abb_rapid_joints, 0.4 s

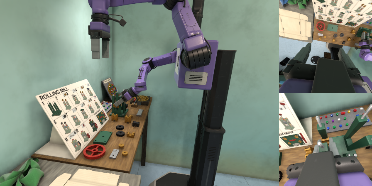R joints 74 24 69 109 -13 94 -101, 508 -32 89, 76 -1 -65, -2 -100 -1, 26. L joints 160 -16 -31 97 51 -89 -7, 470 351 427, 0 0 -100, 0 -100 0, 94. Torso joints 824. Base. Camera 214 1000 452, 13 -96 -25, -99 -15 4
T_ROB_R: MoveAbsJ [73.7,24.3,69.1,108.7,-13.3,93.8,-100.7], vmax, fine, tool0;
T_ROB_R: g_MoveTo 26.0;
T_ROB_L: MoveAbsJ [160.4,-16.4,-31.5,97.4,50.8,-89.0,-7.4], vmax, fine, tool0;
T_ROB_L: g_MoveTo 94.0;
Set_torso [823.8];
Set_base [0.0,0.0,0.0];

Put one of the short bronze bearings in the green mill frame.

T_ROB_R: MoveAbsJ [71.3,23.4,68.6,106.1,-14.8,92.3,-99.4], vmax, fine, tool0;
T_ROB_R: g_MoveTo 23.8;
T_ROB_L: MoveAbsJ [160.5,-16.3,-31.5,97.4,50.8,-89.0,-7.4], vmax, fine, tool0;
